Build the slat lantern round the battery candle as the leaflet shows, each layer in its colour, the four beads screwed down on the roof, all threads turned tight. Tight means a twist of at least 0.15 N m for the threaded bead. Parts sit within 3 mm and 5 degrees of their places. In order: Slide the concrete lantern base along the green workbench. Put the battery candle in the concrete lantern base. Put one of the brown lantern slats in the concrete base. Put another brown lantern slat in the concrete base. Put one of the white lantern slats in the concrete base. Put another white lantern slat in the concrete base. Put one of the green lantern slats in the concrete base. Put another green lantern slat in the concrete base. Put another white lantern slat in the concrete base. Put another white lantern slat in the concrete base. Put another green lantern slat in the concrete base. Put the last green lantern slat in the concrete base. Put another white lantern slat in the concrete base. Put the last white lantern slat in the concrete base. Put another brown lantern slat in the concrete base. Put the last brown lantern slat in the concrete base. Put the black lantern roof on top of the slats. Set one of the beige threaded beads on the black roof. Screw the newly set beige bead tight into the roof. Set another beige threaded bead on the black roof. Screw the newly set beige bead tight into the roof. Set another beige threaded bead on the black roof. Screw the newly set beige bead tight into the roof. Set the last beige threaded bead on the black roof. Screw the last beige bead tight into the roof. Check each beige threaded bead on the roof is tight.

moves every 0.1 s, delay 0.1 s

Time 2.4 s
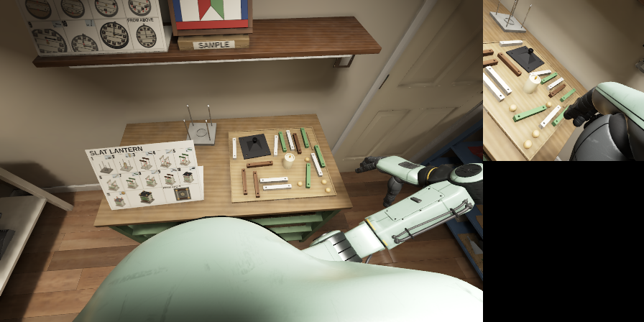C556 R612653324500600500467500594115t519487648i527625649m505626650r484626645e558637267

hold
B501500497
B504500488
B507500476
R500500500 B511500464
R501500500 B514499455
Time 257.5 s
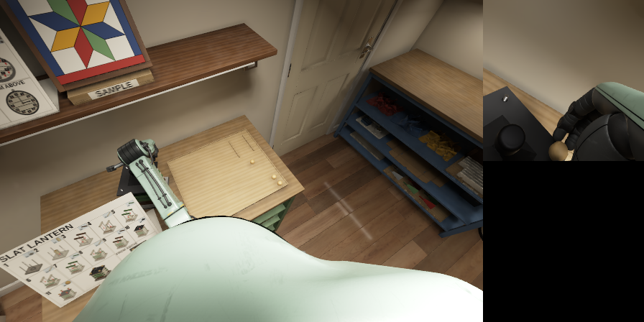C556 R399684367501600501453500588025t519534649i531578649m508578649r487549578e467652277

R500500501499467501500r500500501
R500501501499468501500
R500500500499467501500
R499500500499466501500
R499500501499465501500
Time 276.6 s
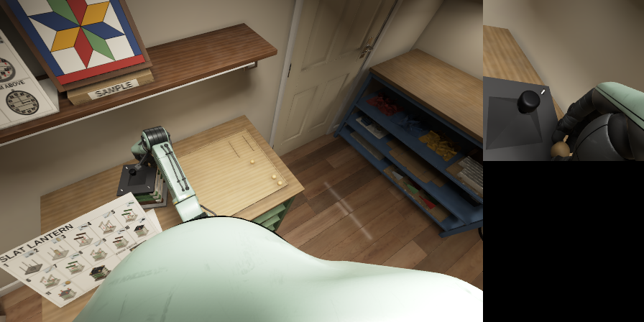C556 R399684366500600500423500563015t519540648i531574650m507574649r487550569e470651281

R499500500501533500500
R499500500500532499500r500502499
R499500500500532499500
R499500500501533499500
R499500500501534499500
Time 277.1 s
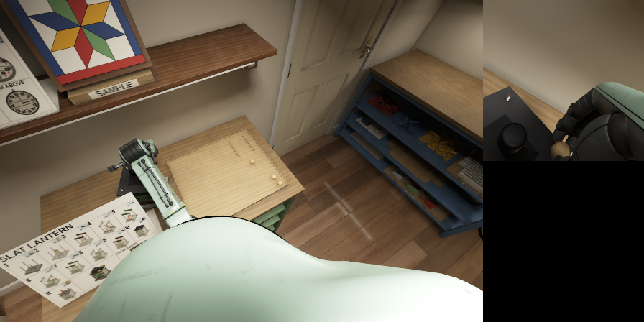C556 R399684366499600500475500597015t519540649i531574650m507574649r487552568e465652275

R499500500500535499500
R499500500500535499500
R500500500500536499500
R500500500500538499500
R500500500500538499500
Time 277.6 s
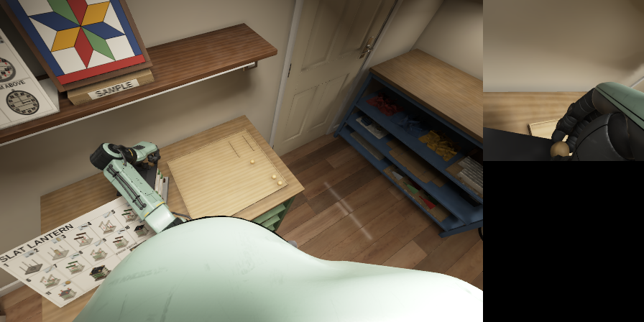C556 R398684366499600500544500590015t519540649i531574650m507574649r487552568e452644280

R500500500500538499500
R500500500500536500500
R500500500499532500500
R501500500499529500500
R501500500500525500500
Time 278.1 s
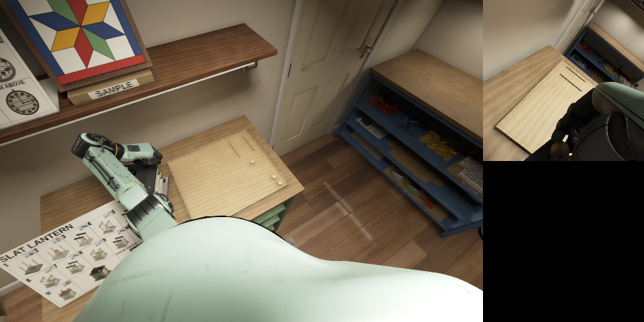C556 R398684366500600501590500544015t520540649i531574650m507573649r487552568e437627291

R500500500500522500500
R500500500499520500500
R501499500499514500500
R501499499499506500500
hold
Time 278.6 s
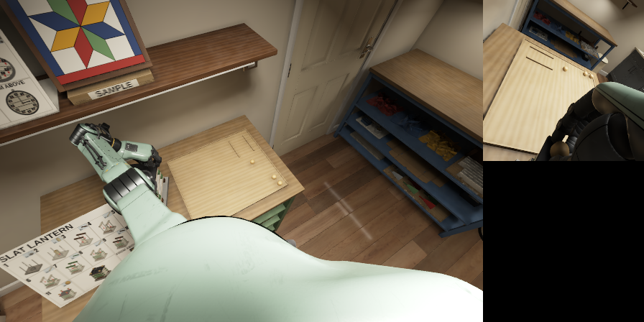C556 R398684366500600501599500515015t520540649i531574650m507573649r487552568e431613299

R501500499500500500500t500512497
hold
hold
R501500500500499500500t500506498i499496499m500498499
R501500500500498500500t500500499i500499500m500499500
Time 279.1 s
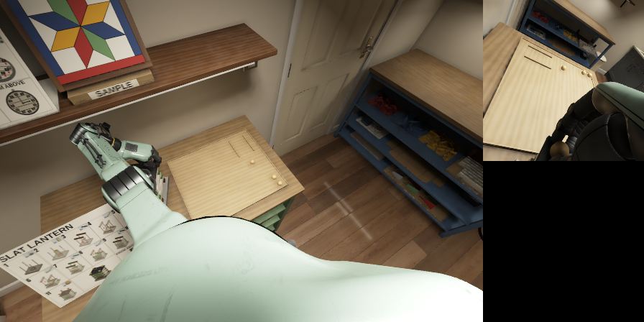C556 R398684366500600501599500514016t520539649i531574650m507573649r487552568e431613300

R501500501500495500500t500499500i500501500m500501500
R501500501500492500500
R500500501500486500500t500501500i500502500m500502500
R500500500500480500500t500500499i500502500m500502500
R500500499500477500500t500498500i500503500m500504500
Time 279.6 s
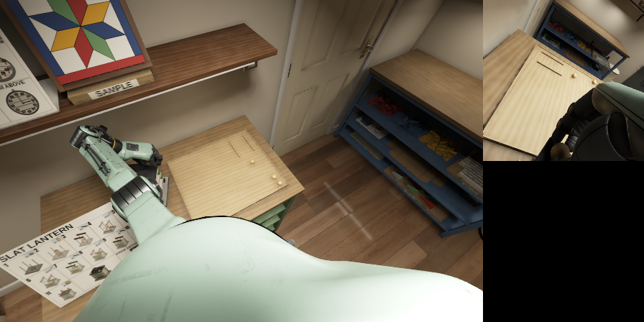C556 R398684367500600500594500535020t520537649i531576650m507575649r487552568e435623294

R501500499500474500500t500497500i500502500
R501500500501471500500t500498500m500501500
R501500500501468500500r500498505
R500500500500464500500r500497508
R500501500500463500500m501500501r500497508
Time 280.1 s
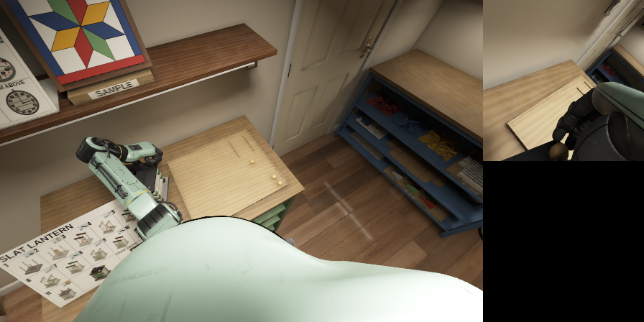C556 R398684367500600500558500582025t520534649i531578650m507578649r487550573e448640283

R501501500501462500500r500499506
R501500500501462501500
R501500500500464501500r500500502
R500500500500465501500
R500500500500466501500r500500501
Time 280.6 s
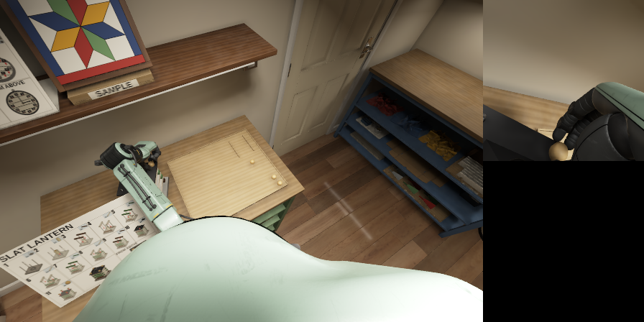C556 R399684366501600500490500599025t520534649i531578650m508578650r487548579e462650276

R500500501500467501500
R500500501500467501500
R501501500499467501500
R501501500499468501500
R500500501499468501500
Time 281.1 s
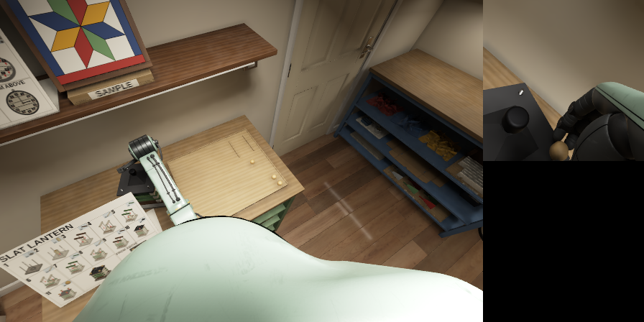C556 R399684366501600501432500574025t520534649i531578650m508578650r487549580e469652279

R499500501499467501500
R499500501499467500500
R500500501499466500500
R500499501499464501500
R500499501499463501500
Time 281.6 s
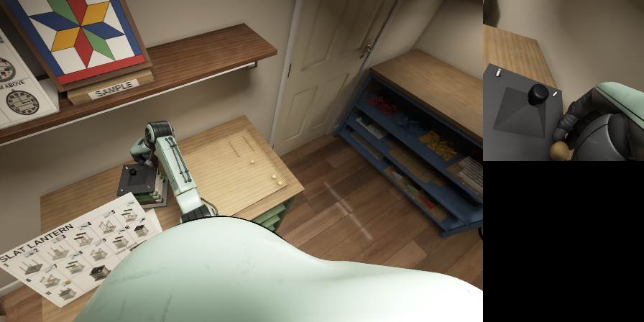C556 R399684367501600502403500523025t520534649i531578650m508578650r487549580e469647288

R500500501498463500500
R500499501498464500500
R500499501499467500500
R500499500499470500500
R500499499499474499500
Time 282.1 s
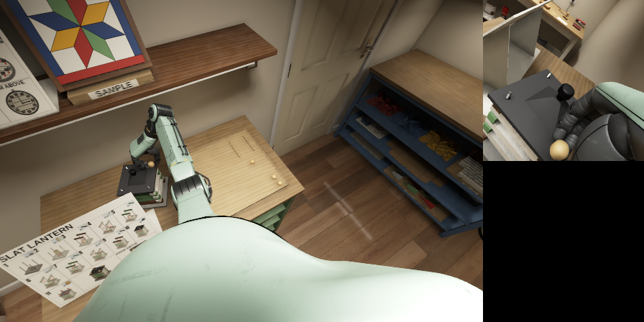C556 R399685367500600501412500452025t520534649i531578650m508578650r487549580e462628309

R499498500500477499500
R499499500500479500500
R500499500499485500500
hold
R501499500500499500500
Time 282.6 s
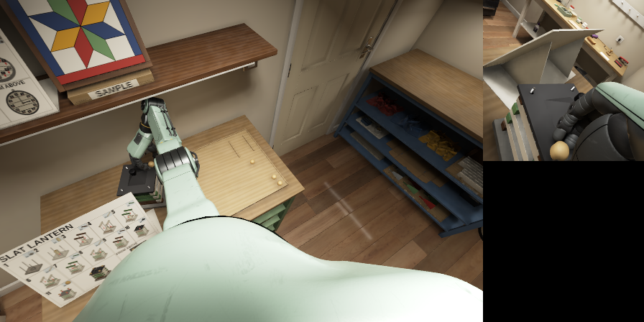C556 R399684367500600500432500427025t520534649i531578650m508578650r487549580e455614318

hold
hold
Rt500503500i500496500m500496500
R499500501500501499500t500505500i500495500m500494500
R499500500500504500500i500495500m500494500
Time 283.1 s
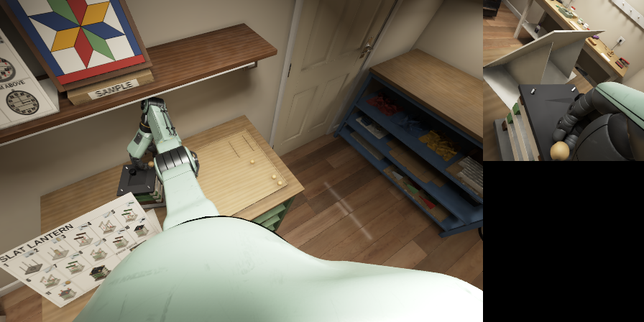C556 R399684367500600500432500427019t520537649i531575650m508575650r487549580e455614318

R500500500500507500500t500504500i499500500m500500499
R501500500500513500500t500504499i499497499m500498499
R501500500500520500500t501508498i499495499m499495498r500500497
R501501499500523500500t502509497i499494498m499494498r500500496
R501501499500526500500t502510497i499494498m499494498
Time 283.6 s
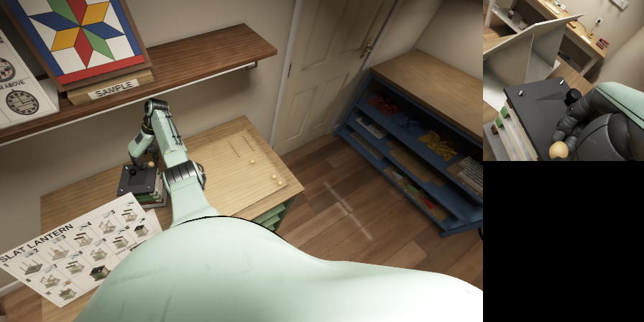C556 R399684367500600500413500450017t519538649i531574650m508574650r487549577e461627310

R501501499500530500500t502511497i499494498r500500497
R501500499501533501500t502512497m500494498r500500497
R500500499501536501500r500500497
R500500499500537500500r500501497
R500500499500537500500r500501497
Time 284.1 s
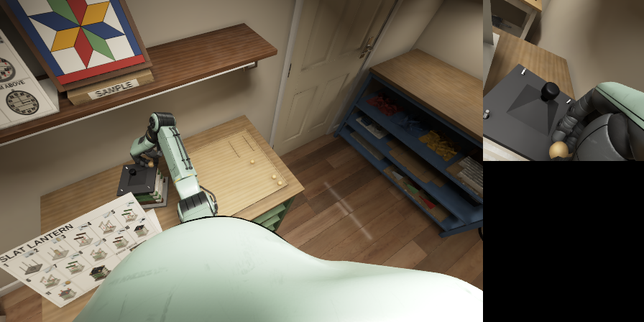C556 R399684367500600500401500512016t519539648i531574650m508573650r487549572e468644293

R500501499501536500500
R499500498501535500500i499493498r500501497
R499500499500534500500
R499500499500533500500
R499500499501533500500r499501499
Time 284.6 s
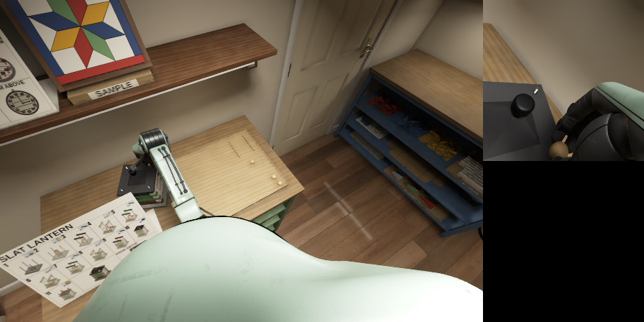C556 R399684366500600500430500572016t519539648i531574650m508573650r487550568e469651280

R499500499501532499500
R499500499500532499500
R499500499500533499500
R498500499501534499500
R498500499501535499500
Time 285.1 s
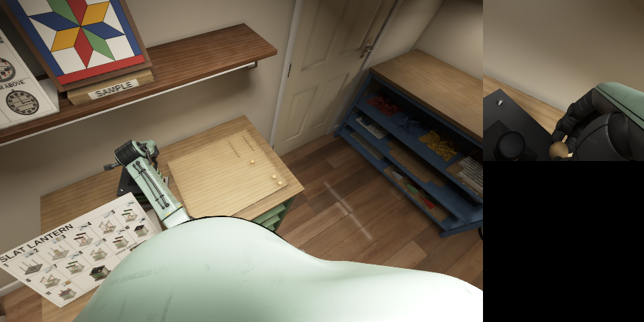C556 R399684366500600500480500598016t519539649i531574650m508573650r486551568e465652276

R498500500500535500500
R498501500500537499500
R499500500500538499500
R499500500500538499500
R498500500499538499500
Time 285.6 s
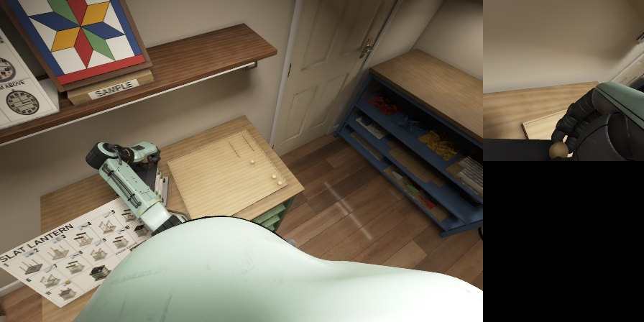C556 R399684366499600501549500587016t519538649i531574650m508573650r486551568e452645280

R499500500499537499500
R499500500499533499500t504512497
R499500500499530499500
R499500501499526500500
R499500501500522500500
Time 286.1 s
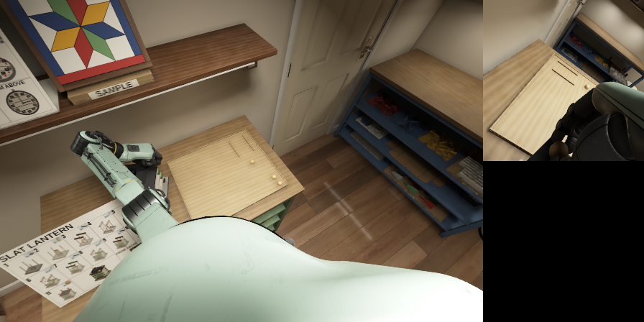C556 R398684366500600501592500540016t519538649i531574650m508573650r486551568e437627291

R500500501500520500500
R500500501499515500500
R500500500499507500500
R500500500499502500500
hold
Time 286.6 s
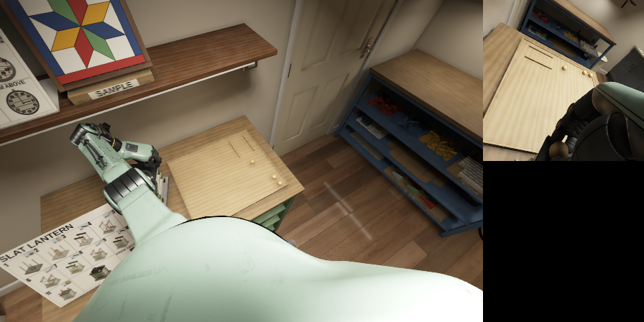C556 R398684366500600501599500514016t520538649i531574650m508573650r486551568e431613299

Rt502510497i498495498m500496498
Rt501506498i499497499m500498499
R500500501500499500500t500501500i500499500m500499500
R500500502500497500500t500499500i501500500m500501500
R500500502500495500500
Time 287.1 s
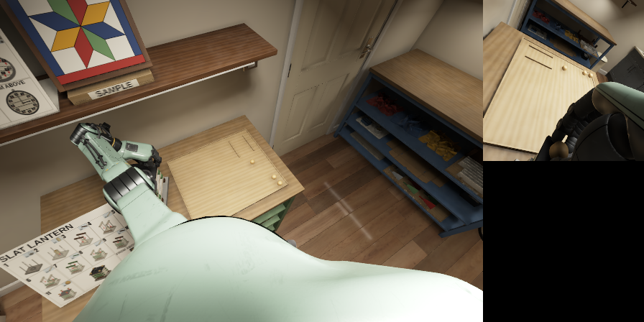C556 R398684366500600500599500516018t519537649i531575650m508573650r486551568e431613300

R500500501500490500500t501500500i500501500m500501500
R500500500500483500500t501499500i500502500m500501500
R501501500500479500500t501497500i500504500m500503500
R501500499501476500500t500497500i500503500m500503500
R501500499501473499500t500499500m500503500r500499501
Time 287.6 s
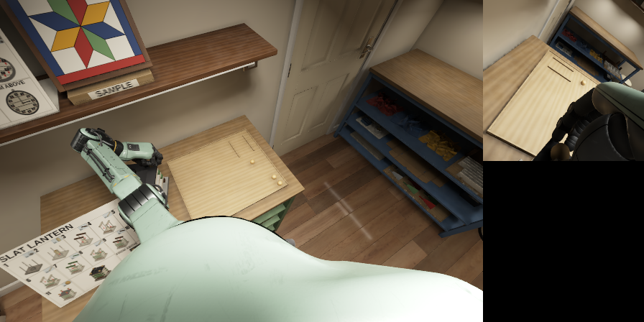C556 R398684367500600500588500548025t520534649i532578650m508577650r486551568e438628291

R500501499500470499500r500498506
R500501500500467500500i499500500r501497508
R501501500500464501500r501498508
R501500500500462501500r500500506
R501500500501462500500
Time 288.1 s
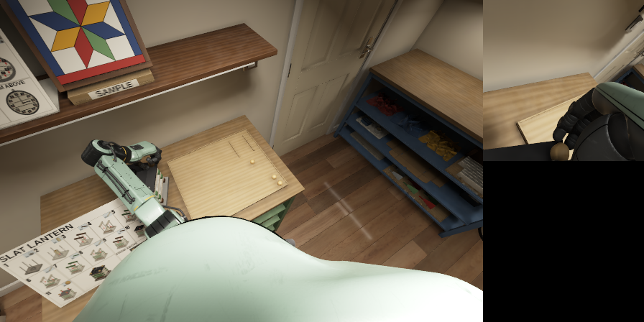C556 R398684367500600499540500592026t520534649i531578650m508579650r487548578e452644280

R501500499501463500500r500500502
R501501500500464501500
R500501500500465501500
R500500500500466501500
R501500500500467501500
